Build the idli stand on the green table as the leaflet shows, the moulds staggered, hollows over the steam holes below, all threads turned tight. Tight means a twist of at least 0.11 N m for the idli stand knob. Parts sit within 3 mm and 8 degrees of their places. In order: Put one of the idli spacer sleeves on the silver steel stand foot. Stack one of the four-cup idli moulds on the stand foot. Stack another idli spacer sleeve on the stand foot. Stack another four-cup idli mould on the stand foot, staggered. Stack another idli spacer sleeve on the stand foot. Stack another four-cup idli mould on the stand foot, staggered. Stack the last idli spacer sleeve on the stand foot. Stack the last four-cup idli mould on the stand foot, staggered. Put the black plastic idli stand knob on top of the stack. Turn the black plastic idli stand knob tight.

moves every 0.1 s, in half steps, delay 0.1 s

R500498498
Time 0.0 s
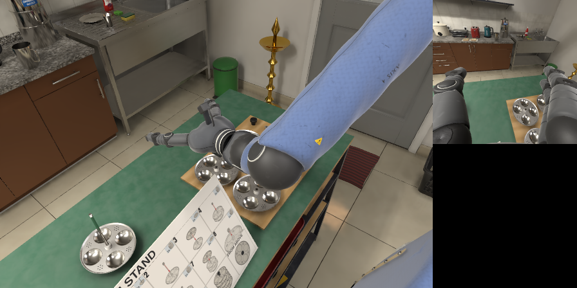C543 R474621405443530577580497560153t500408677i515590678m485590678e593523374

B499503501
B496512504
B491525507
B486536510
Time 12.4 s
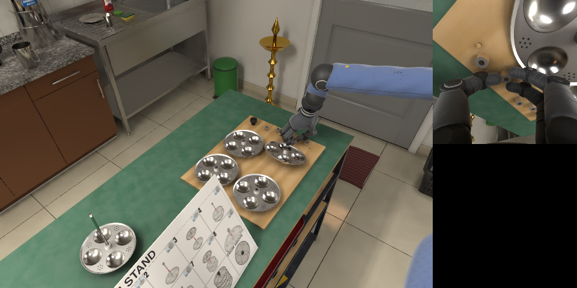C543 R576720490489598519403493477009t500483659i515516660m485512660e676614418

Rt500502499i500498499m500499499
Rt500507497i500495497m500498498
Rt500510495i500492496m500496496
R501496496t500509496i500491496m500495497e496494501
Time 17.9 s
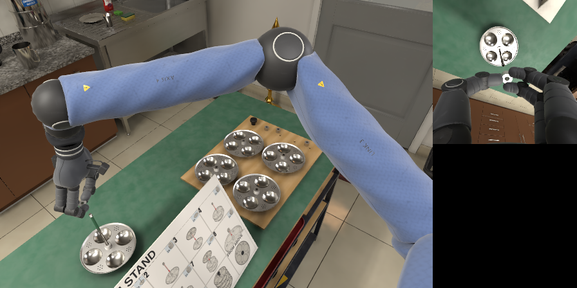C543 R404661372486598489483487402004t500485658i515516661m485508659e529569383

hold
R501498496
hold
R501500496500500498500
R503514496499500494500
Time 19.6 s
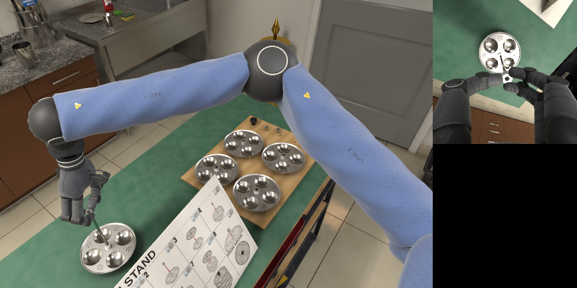C543 R405672372494599488482487402004t500485658i515516661m485508660e523574381

Rt500504498i500488492m500502501
R501498496
hold
hold
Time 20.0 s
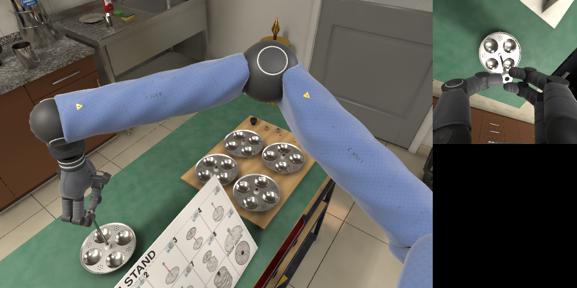C543 R405673372493599488482487402005t500485658i515515661m485508660e523575382

hold
R502526498502500511500
R502554498504500521500
R504574501505500527500t500505498e555552586
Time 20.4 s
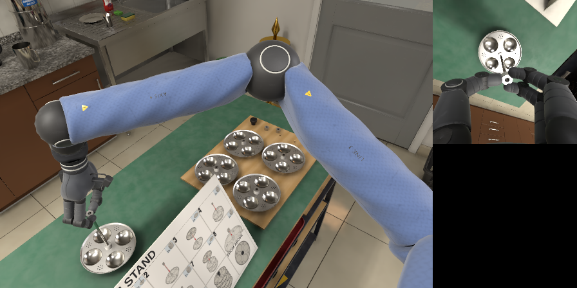C543 R405676372489599490483488402005t500485658i515515659m485509660e525576384

R502578498505500529500t500506498m500499501e552556579
R502580498502500521500t500507497m500498500e532556559
R500586498i500488494m500497499
R499586496
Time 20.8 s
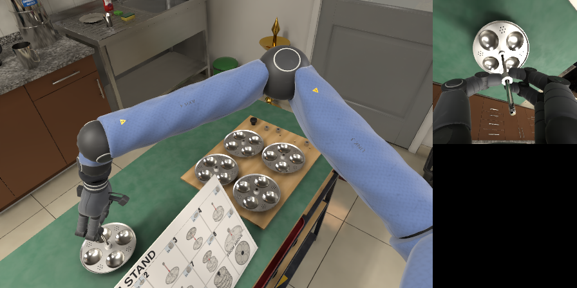C543 R405692372474596492485487402005t500485659i515515659m485509661e534585399

R499586496
R500578498
R500568498
R500542498
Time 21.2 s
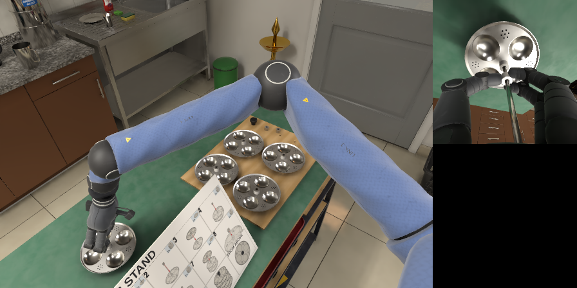C543 R405708372474596491485487402005t500485659i515515659m485509661e532595403

hold
hold
Rt500506497i500491496
Rt500502499i500497499m500499499
Rt500499500i500501500m500501500
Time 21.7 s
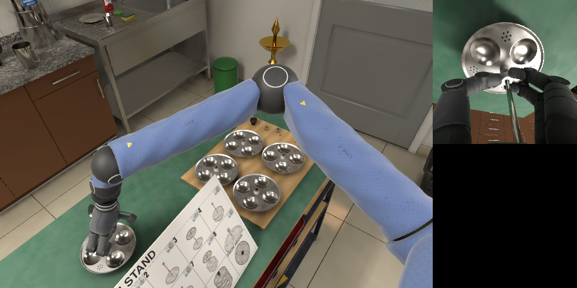C543 R405711372474596491485487402005t500485658i515515659m485509661e531599403

Rt500498500i500502500m500502500
Rt500496500i500503500m500504500
Rt500495500i500504500m500505500
R501500496t500490501i500511500m500517499
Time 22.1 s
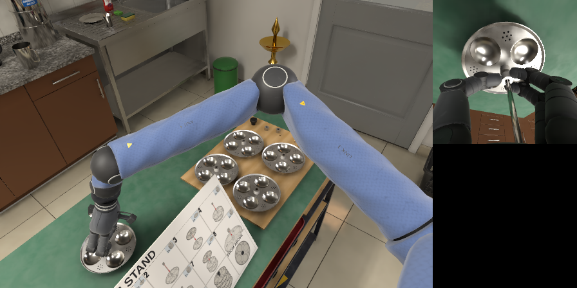C543 R405711372474596492485487402010t500482659i515518659m485511661e531599404

Rt500493500i500509501m500517499
Ri500503501m500511499
Rm500502500
Rm500498500
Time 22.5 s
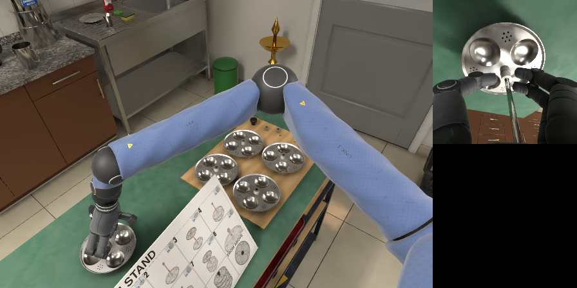C543 R405712372473596492485487402030t500474659i515527660m485527660e531599404

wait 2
Rm500499500
hold
R505496497e502496500
R530484493
R556470492
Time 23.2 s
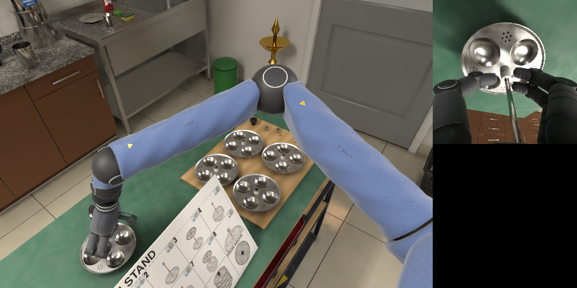C543 R406712372473596492485487402029t500474659i515524660m485525660e531598404

R571460501
R568458515500500500500
R545462551e553480522
R523470584e540486516
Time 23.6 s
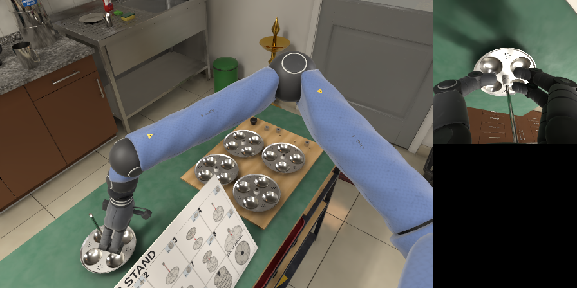C543 R418705373473596492485488402029t500474659i515524660m485525660e543593409

R529478595500508498500e545490519
R553484587501518496500
R580486572503526496500
R595490557505528497500
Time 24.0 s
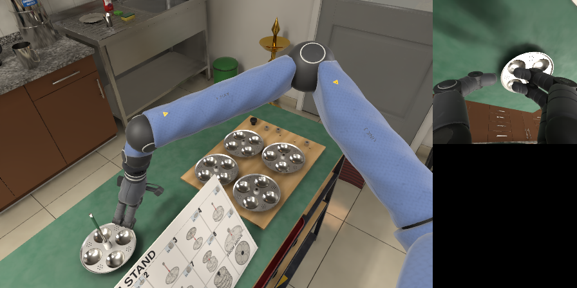C543 R426700391473596494479488403029t500474659i515524660m485525660e555590414

R600494550505528497500e582492528
R600496550503528496500e581492524
R599496549503528494500e581494522
R600496550503528494500e580498519
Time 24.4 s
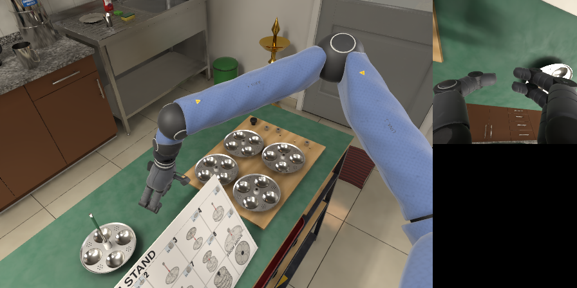C543 R447699403474597501459490409029t500474659i515524660m485525660e573588420

R600498550503528494500e580498517
R600498550503528496500e581500515
R599498549503528496500e579502513
R599498549503530494500e577504511
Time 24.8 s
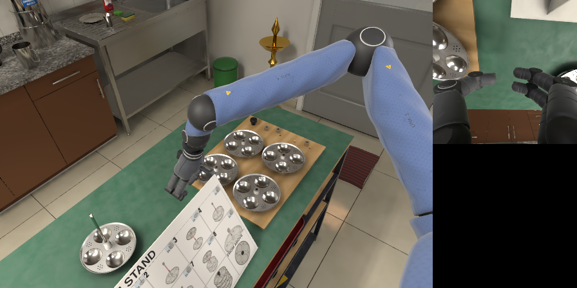C543 R468699414477597508441493419029t500474659i515524660m485525660e591587424

R600500552503530494500e578504507
R600502550503528496500e580506505
R600500550502530498500e585510504
R599500549502532498500e587514504
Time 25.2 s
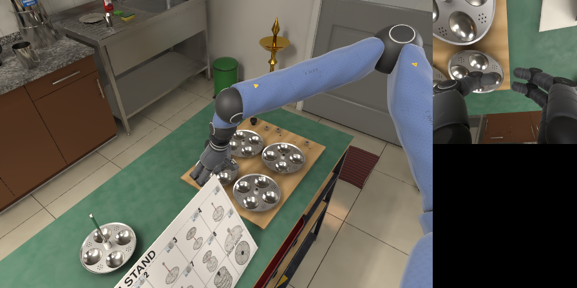C543 R490699426482597514426495433029t500474659i515524660m485525660e609587426

R600502550502532500500e587518500
R599502549504530501500e590520499
R600502550504530501500e588524496
R600504550502532500500e585522494
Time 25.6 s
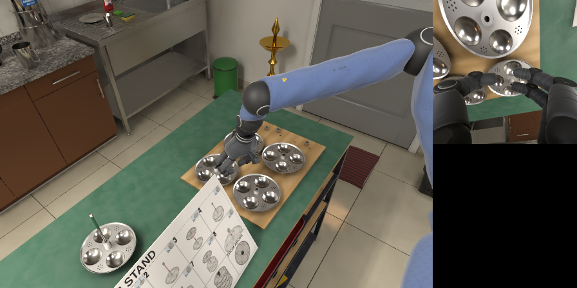C543 R511700437484597519412495452029t500474659i515524660m485525660e629590426

R600504552502532500500e583524491
R599504549504532501500e581526489
R600506550504532501500e580530487
R600506550504532501500e578530484
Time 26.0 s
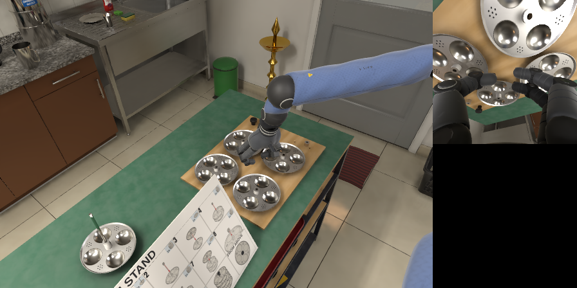C543 R532702448488596524404495473029t500474659i515524660m485525660e647595424

R599512549502530500500e576532484
R593518546502526500500e568536484
R574524539502516498500e559534487
R554526527502506498500
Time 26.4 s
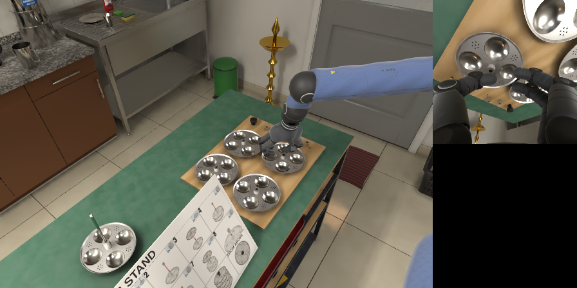C543 R553705459492596527400493494029t500474659i515524660m485525660e664601420

R528518513
R509506504
hold
hold
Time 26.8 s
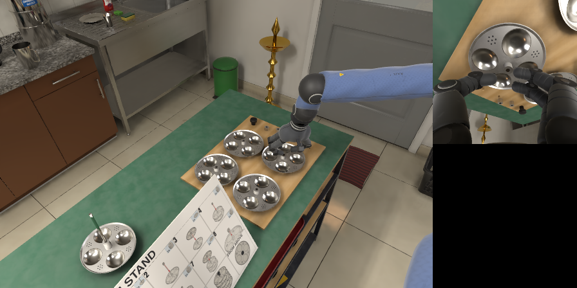C543 R561709464493596528400494497029t500474659i515524660m485525660e670605419

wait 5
R498496498
hold
hold
R499496496
hold
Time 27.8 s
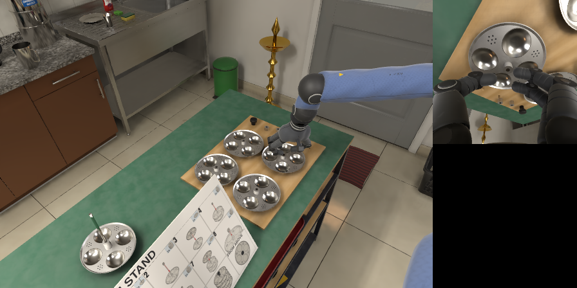C543 R561709464493596528400494497029t500474659i515524660m485525660e669605419

R498498498
R493508497500508500500
R489520496498514500500
R491532496
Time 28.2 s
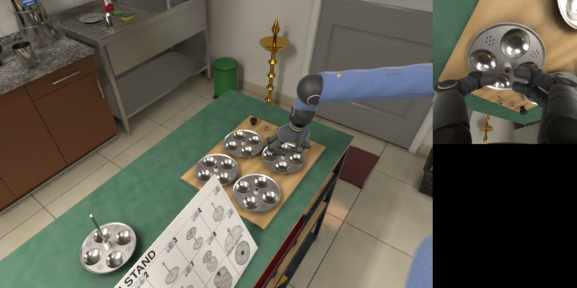C543 R560711463494596528400494500029t500474659i515524660m485525660e668605419

R495536495
R501522496
R501506496
hold
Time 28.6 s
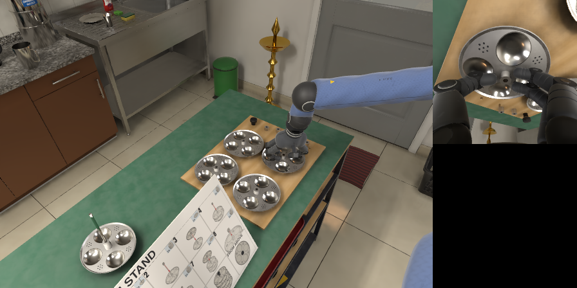C543 R559717463496596527400494503029t500474659i515524660m485525660e665608421

hold
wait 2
R500496498t500505500i500495500m500495500
hold
R500496498i500495500m500495500
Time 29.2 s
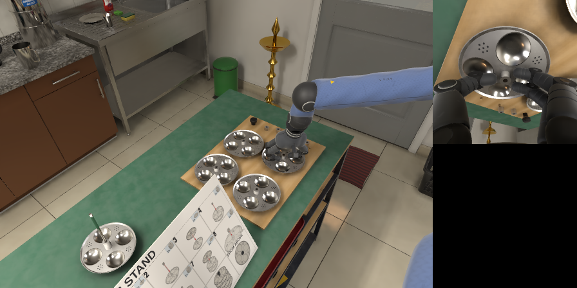C543 R559717463495596527400494503027t500474659i515524660m485524660e666608421

Rt500503500i500495500m500495500
Rt500503500i500495500m500495500
Rt500503500i500495500m500495500
Rt500504500i500495500m500495500
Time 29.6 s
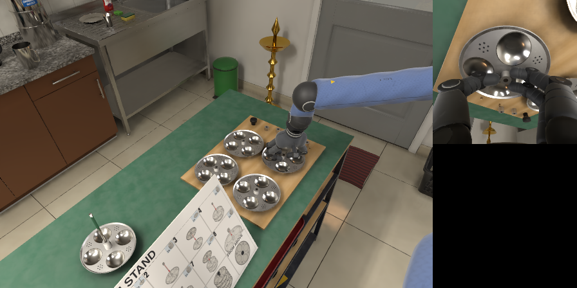C543 R559717463495596527400494503015t500480659i515517660m485517660e666608421

Rt500499500i500495500m500501500
R500498498t500502498i500498499m500498499
Rt500508495i500494496m500494496
Rt500513492i500491494m500490495
Rt500511494m500492496
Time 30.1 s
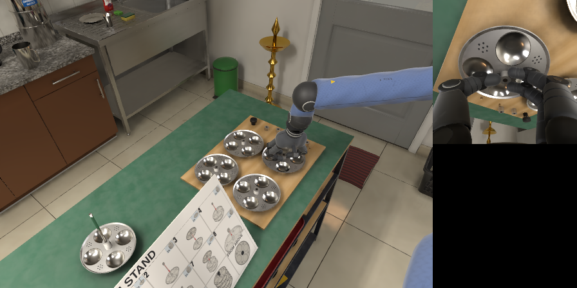C543 R559717463495596527400494503010t500481658i515515660m485514659e666608421

Rt500511494
Rt500512493i500489494m500492497
Rt500513492i500488493m500492496
Rt500514492i500487493m500490496
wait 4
R498478498e503490496
R496456497e501480494
R489428492e498470491
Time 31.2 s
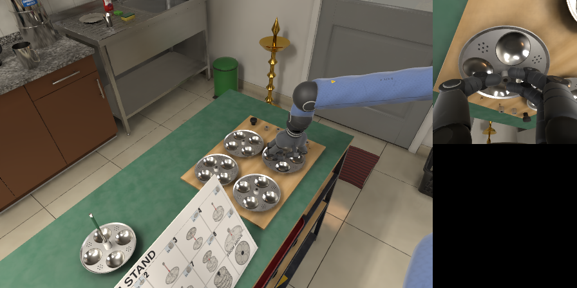C543 R559716463495596527400494503009t500482658i515515660m485513659e666607421

R477414481500498500500t500514492i500486492e491466492
R453420469500484500500e478466498
R431438456500470500500e469468502
R416458449498464500500e454472507
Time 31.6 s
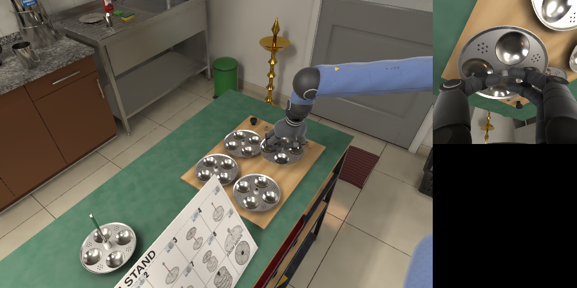C543 R554701460493596527400494498009t500482658i515515661m485513660e664600419

R410464446498464500500e447474510
R407468442498464500500e443476512
R407468442498464502500e443478510
R407468442498464502500e444478508
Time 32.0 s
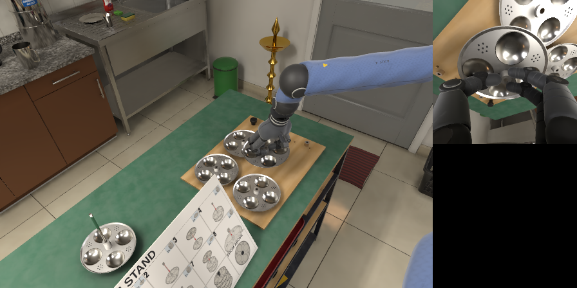C543 R536693449487596524404494473009t500482659i515515661m485513660e652592421

R407468442498464502500e442478507
R407468442500464502500e438480506
R407468444498466502500e438482505
R407468444498466502500i500485491e436480502
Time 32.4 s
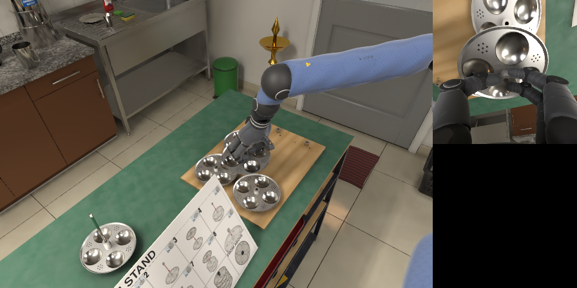C543 R516688438481596519414494449009t500482659i515515661m485513660e638586422

R409468444498464502500e435482502
R407466442500464502500e433484501
R407468442500464502500e429486499
R407468444498464502500e427484496
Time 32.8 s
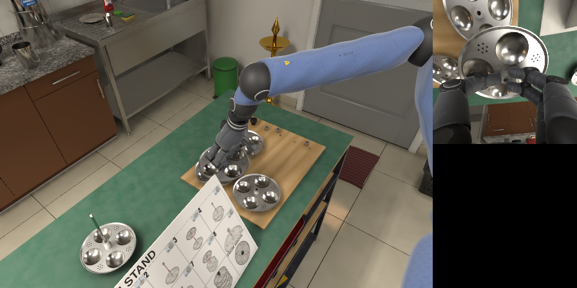C543 R497681426477597512430493429009t500482659i515515661m485513660e623581422

R407468444498464502500e426484494
R407468444498464502500e424486492
R407468442498464502500e423488489
R407468444500464502500e421488487
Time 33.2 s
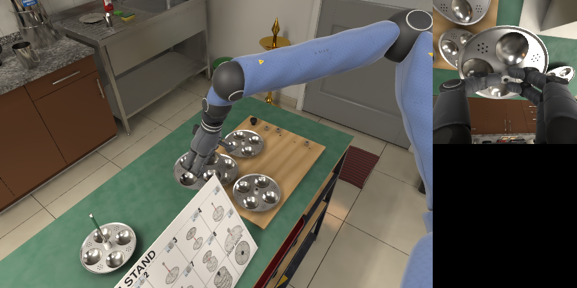C543 R477676414474597505451491413009t500482659i515515661m485513660e606576420

R407468444500466502500e419488485
R407468442498466502500e416488480
R407468442498464502500e415488478
R407470444500464502500e413490473
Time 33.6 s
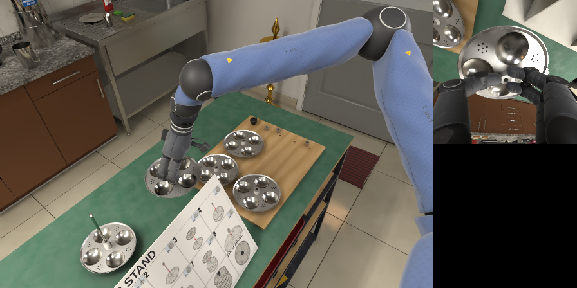C543 R457670403474596497475490404009t500482659i515515661m485513660e588572416

R407470444500466502500i500485490m500491496e412490469
R405474441500470502500e409492464
R405478441500476502500e407496462
R406488439500486502500e405502462
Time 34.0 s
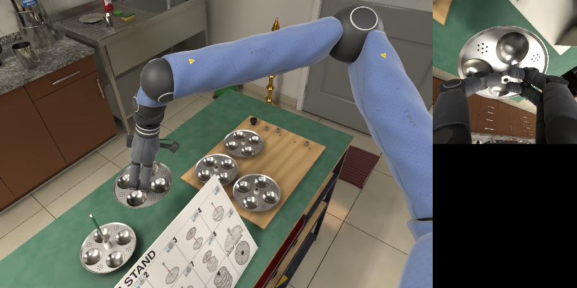C543 R437664391475596490499489401009t500482659i515515661m485513660e569569408

R403492441e406506460
R404494439e405510455
R407498442e409512454
R424508451e424516461
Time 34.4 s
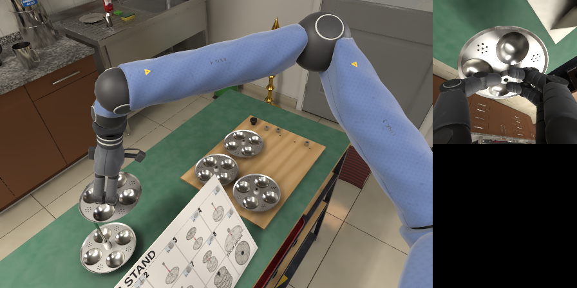C543 R417663379476596488506489401009t500482659i515515661m485513660e549569399

R446514465
R475512481
hold
hold
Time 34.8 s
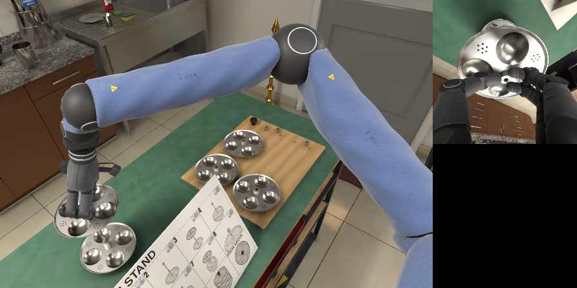C543 R405665372475596488506489401009t500482659i515515661m485513660e538571392

R500496498
R498498498i500484489
R503506496496502501500
R509514496493504505500
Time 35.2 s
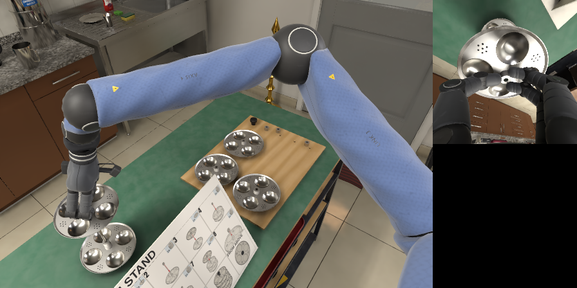C543 R405665372475596488506489401009t500482659i515515661m485513660e538572393

R506514499
R500506498498500502500
R495502493
R495500493
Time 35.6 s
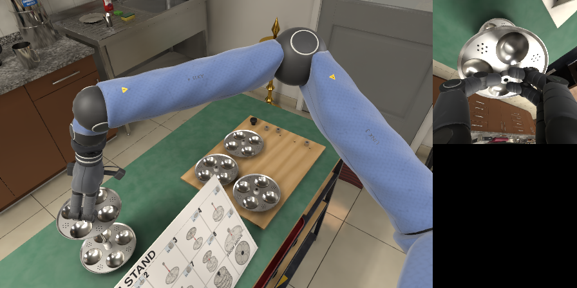C543 R406668372473595485504486401009t500482659i515515661m485513660e540575397

R496500497
R496502497
R498506498
R501508496
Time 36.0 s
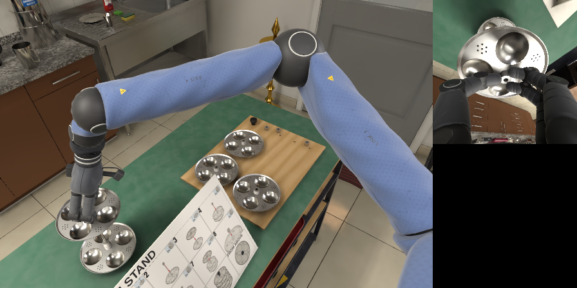C543 R405669371473595485504486401009t500482659i515514660m485513660e539576397

hold
R501500496
hold
hold
